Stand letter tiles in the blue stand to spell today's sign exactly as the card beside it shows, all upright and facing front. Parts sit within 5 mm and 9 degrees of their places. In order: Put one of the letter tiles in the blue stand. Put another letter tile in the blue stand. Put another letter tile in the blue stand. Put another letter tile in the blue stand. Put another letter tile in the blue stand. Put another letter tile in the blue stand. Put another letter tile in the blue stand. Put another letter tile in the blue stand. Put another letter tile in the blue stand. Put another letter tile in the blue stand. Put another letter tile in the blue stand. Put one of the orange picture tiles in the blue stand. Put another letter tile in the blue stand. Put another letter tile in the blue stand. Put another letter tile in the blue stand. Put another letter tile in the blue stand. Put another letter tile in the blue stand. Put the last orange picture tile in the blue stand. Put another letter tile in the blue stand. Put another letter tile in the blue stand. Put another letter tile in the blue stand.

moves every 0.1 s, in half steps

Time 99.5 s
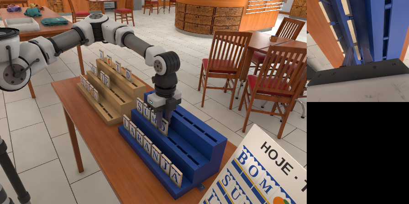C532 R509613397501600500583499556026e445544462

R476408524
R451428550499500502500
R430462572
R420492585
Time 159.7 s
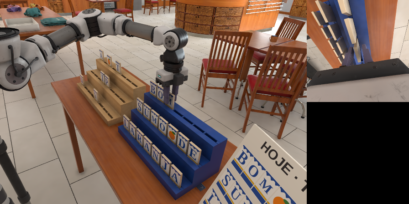C532 R516601417499600500583501555026e440541465

R496430505
R489408515
R473412536
R454436563
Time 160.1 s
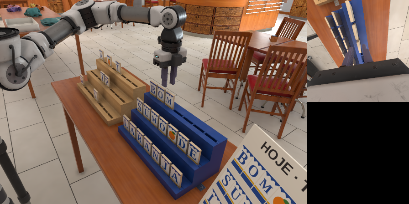C532 R513584422500600500583500555026e435534466

R438464584
R431484594500500500500
R431496594
R431502594
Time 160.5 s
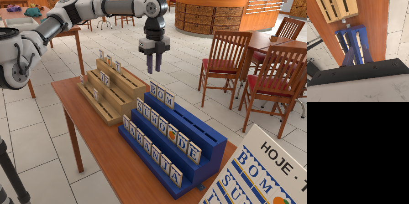C532 R499581441500600500583500555026e417532473

R431504594
R430504596
R429504595
R429504595
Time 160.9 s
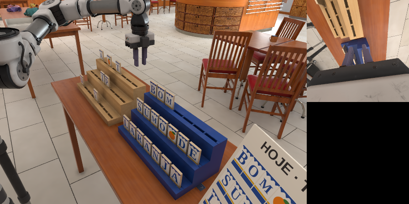C532 R485582460500600500583500555026e399535478

R430504596
R431504594
R431504594
R431504594
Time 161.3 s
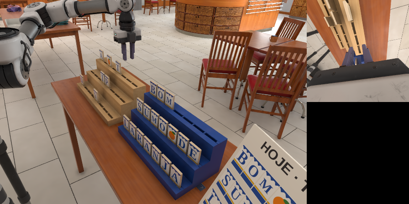C532 R471583480500600500583500555026e383538479

R430504596
R430506596
R429506595501498498500
R429506593
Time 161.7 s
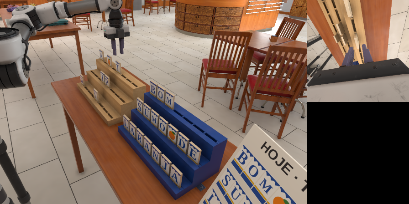C532 R457584499501600500583499556026e371541478

R432510592
R435518589
R447528575
R463534549
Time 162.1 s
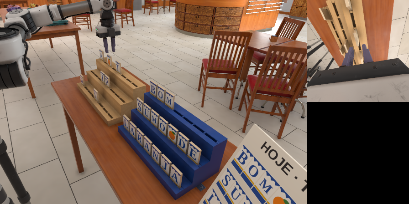C532 R445588516501600500583499556026e365544476

R480528526502500501500
R493514510
hold
hold
hold
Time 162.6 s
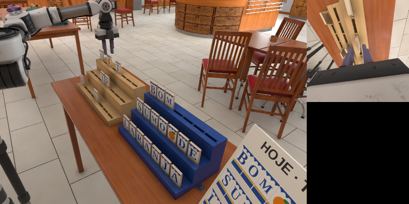C532 R444591518501600500583499556026e364546476

R500526500
R500552500501502503500
R500562500
R502550501500502500474
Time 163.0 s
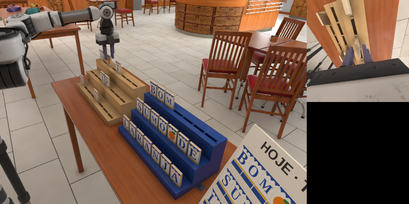C532 R444599518499600501583500555026e363550477

R500532500
R500514500
R500504500
hold
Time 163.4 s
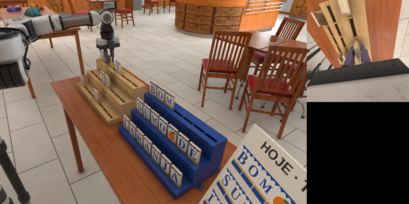C532 R444603518500600501584500555012e363552477

hold
hold
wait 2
R500474500
R500444500
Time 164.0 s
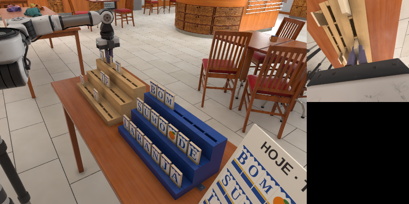C532 R444602518500600501584500555007e363551477

R500412500
R502398496
R514396480e517436492
R529406460e521426488
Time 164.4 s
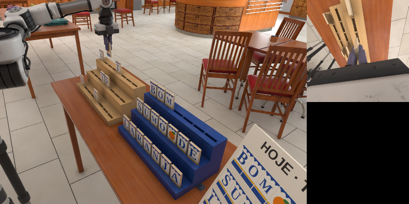C532 R445583517500600501584500555007e365541476

R548428438e525438489
R558452421
R566472411
R568482408
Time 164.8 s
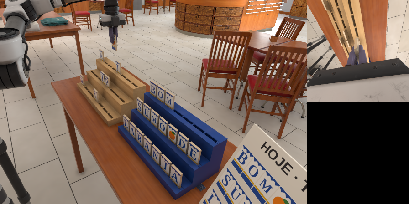C532 R455571502500600501584500555007e371531474

R569488406
R566488407
R566488407e554496507
R568490408
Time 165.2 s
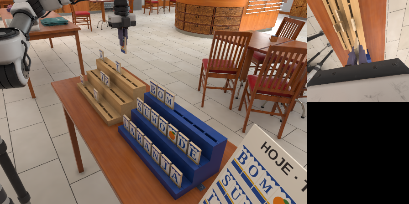C532 R469569483500600501584500555007e380528475

R568490408
R568488408
R567488405
R569490406
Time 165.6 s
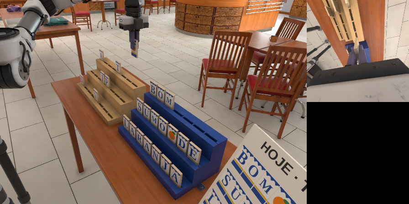C532 R482567464500600501584500555007e394525474

R568490408
R568490408
R566490407500498500500e584492479
R567488405e589496474
